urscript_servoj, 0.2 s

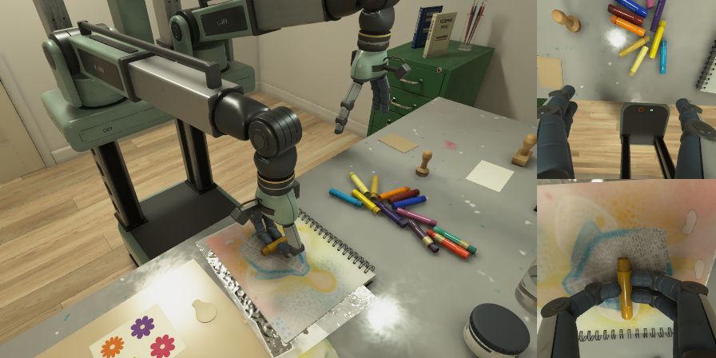R joints -6 90 233 0 -90 -170, 700 -101 771, 0 0 -100, -100 7 0, 8, tips 0 -14 128, 12 11 130, -12 11 130. L joints 4 104 185 0 -104 86, 637 208 911, 0 0 -100, 0 -100 0, 126, tips 0 75 145, 12 -74 147, -12 -74 147. Torso joints 505. Camera 1019 -376 1253, -62 50 -61, 65 76 -3
servoj([-0.1063, 1.5730, 0.233, -0.0015, -1.5721, -2.9658]) # right
rq_move(239) # right
set_thumb([0.000, -0.014, 0.128]) # right
set_index([0.012, 0.011, 0.130]) # right
set_middle([-0.012, 0.011, 0.130]) # right
servoj([0.0637, 1.8065, 0.185, -0.0002, -1.8068, 1.5067]) # left
rq_move(0) # left
set_thumb([0.000, 0.075, 0.145]) # left
set_index([0.012, -0.074, 0.147]) # left
set_middle([-0.012, -0.074, 0.147]) # left
set_torso([0.505])

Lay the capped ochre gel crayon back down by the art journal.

servoj([-0.1065, 1.5726, 0.233, -0.0019, -1.5712, -2.9655]) # right
rq_move(237) # right
set_thumb([0.000, -0.016, 0.128]) # right
set_index([0.012, 0.012, 0.130]) # right
set_middle([-0.012, 0.013, 0.130]) # right
